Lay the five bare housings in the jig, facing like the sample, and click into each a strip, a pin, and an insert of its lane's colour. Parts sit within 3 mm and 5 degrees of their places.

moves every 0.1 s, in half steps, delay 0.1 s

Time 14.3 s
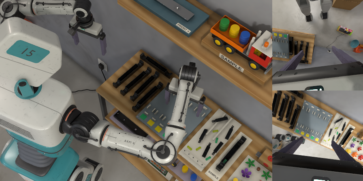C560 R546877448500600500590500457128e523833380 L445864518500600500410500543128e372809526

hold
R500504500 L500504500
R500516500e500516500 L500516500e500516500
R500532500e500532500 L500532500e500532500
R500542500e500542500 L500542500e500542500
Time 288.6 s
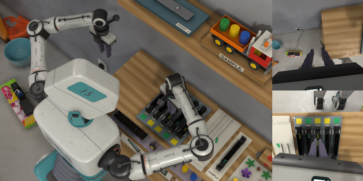C560 R534917465501600500436500576008e559852392 L458902538501600500574500433034e386855537

R440526520500478500500e491500536
R473524508501490501500
R496518502
hold
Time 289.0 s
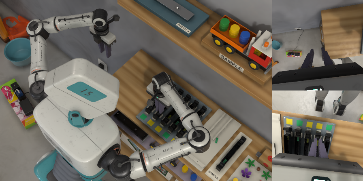C560 R524922468500600500426500568008e557853401 L458902538501600500574500433034e386855537

hold
hold
hold
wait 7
R501500499500500506500
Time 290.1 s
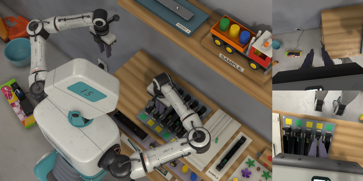C560 R524922468500600500427500568008e557853401 L458902538501600500574499433034e386855537

R501498499502500510500
R503498500502500507500
hold
hold
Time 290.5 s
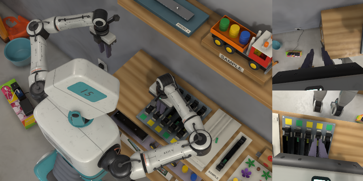C560 R524922468495600501427496568008e558855399 L458902538501600500574499433034e386855537

hold
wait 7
R497502500500500497500
R496502502500500494500
hold
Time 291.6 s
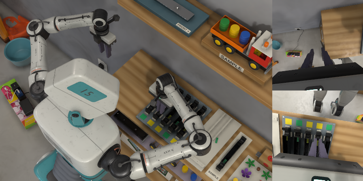C560 R524922468496600501427497568008e558854399 L458902538501600500574500433034e386855537

R501500499
hold
R501500499
hold
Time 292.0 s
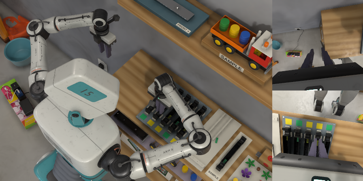C560 R524922468498600501427498568008e558854400 L458902538501600500574500433034e386855537

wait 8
R500500500500500500508
hold
hold
hold
hold
hold
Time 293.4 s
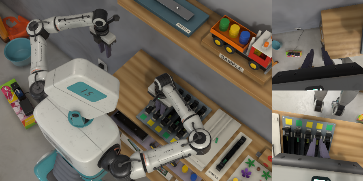C560 R524922468498600501427498568016e558854399 L458902538501600500574499433034e386855537

R508500500499500499500
R525498499498500496500
R528504499
R516518498
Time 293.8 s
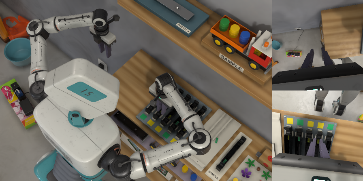C560 R526922468499600500427499568016e558854399 L458902538501600500574499433034e386855537

R501524499
R499518499
R500514500
R500512500
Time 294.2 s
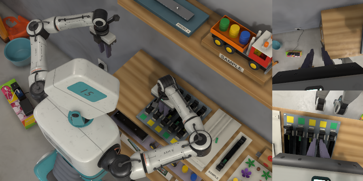C560 R528926468500600500427500568016e558856398 L458902538501600500574499433034e386855537

R500512500
hold
hold
R500494500
